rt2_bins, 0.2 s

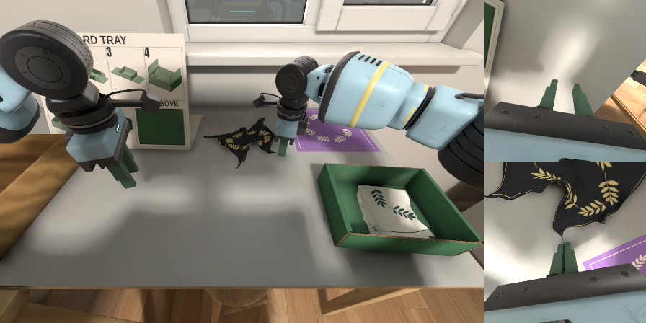R 633 -117 792, 0 0 -100, 95 -30 0, 2. L 477 223 873, -1 0 -100, -97 -26 1, 30. Base. Head 0 46. Camera 240 0 1152, 70 0 -72, 0 -100 0

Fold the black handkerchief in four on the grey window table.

0 123 130 134 128 128 128 255 128 128 128 128 128 128 185 128 128 128 128 128
